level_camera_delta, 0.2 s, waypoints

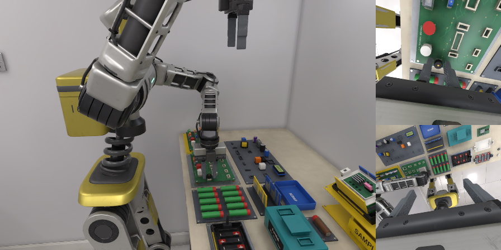R 124 26 660, 0 100 0, 3 0 -100, 110. L 66 491 776, 0 100 0, 100 0 8, 27. Base. Camera 523, -1 35 94, 100 3 0

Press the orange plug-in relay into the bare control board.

R500500500 L500491500500500500505 B500500500
